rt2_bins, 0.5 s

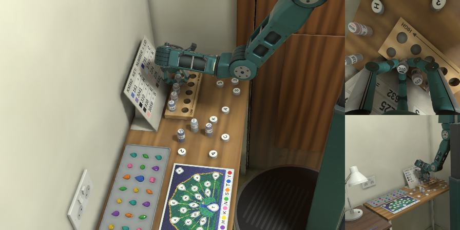R 528 -1 52, 1 -23 -97, -47 86 -21, 22, tips 0 -19 152, 18 10 153, -16 9 153. Base. Camera -205 1067 1258, 40 -55 -74, -86 -51 -9

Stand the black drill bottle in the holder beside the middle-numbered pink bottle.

0 128 128 126 128 128 128 201 128 123 128 133 131 128 123 131 128 128 128 128
